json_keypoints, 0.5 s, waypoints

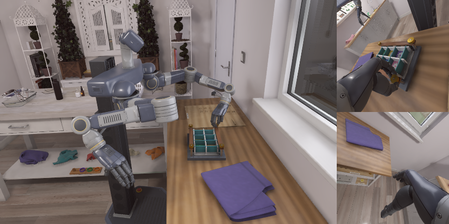R 141 -526 202, 0 0 -100, 96 -27 0, 96, tips 15 -12 123, 21 106 124, 4 106 125, -13 107 122, -28 104 102. L 512 162 91, -2 -4 -100, 55 83 -4, 19, tips 16 -30 123, 23 -65 125, 6 -63 124, -10 -40 64, -22 -40 57. Base. Camera 474 -1163 755, -18 90 -40, 98 18 -5
{"right": {"points": [140.6, -526.0, 322.4, 84.7, -510.5, 202.4, 196.5, -541.3, 202.4], "thumb": [15.0, -12.1, 123.1], "index": [21.1, 105.7, 124.2], "middle": [4.0, 106.3, 125.3], "ring": [-12.5, 106.7, 121.6], "little": [-28.1, 104.4, 102.2]}, "left": {"points": [514.1, 166.0, 211.2, 523.0, 177.6, 90.6, 501.7, 145.5, 92.1], "thumb": [15.7, -30.2, 123.4], "index": [23.2, -64.8, 124.6], "middle": [5.6, -62.8, 123.8], "ring": [-9.6, -39.9, 63.9], "little": [-21.6, -39.6, 57.4]}, "base": [0.0, 0.0, 0.000]}

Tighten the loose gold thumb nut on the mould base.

{"right": {"points": [139.8, -526.7, 321.8, 84.0, -511.0, 201.8, 195.8, -541.9, 201.9]}, "left": {"points": [516.0, 160.4, 212.7, 522.6, 161.0, 92.3, 499.7, 160.5, 93.2], "thumb": [18.6, -60.5, 110.5], "index": [21.2, -47.8, 118.6], "middle": [5.3, -49.7, 117.6], "ring": [-9.7, -40.0, 59.3], "little": [-20.9, -40.6, 53.5]}}
